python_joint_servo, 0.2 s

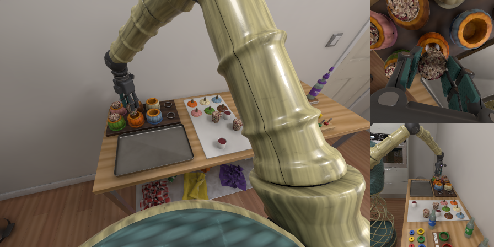R joints 133 -4 32 85 -26 -53 88, 789 87 154, 0 1 -100, -74 -68 -1, 47. Torso joints 649. Base. Head -16 45. Camera 128 -23 619, 67 -20 -71, -28 -96 0
arm.servo_j([2.313, -0.064, 0.555, 1.490, -0.446, -0.931, 1.540])
arm.gripper.move(0.047)
torso.move(0.649)
base.move(0.000, 0.000, 0.000)
head.move(-0.285, 0.791)

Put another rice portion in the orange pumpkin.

arm.servo_j([2.287, -0.071, 0.543, 1.496, -0.454, -0.899, 1.544])
arm.gripper.move(0.046)
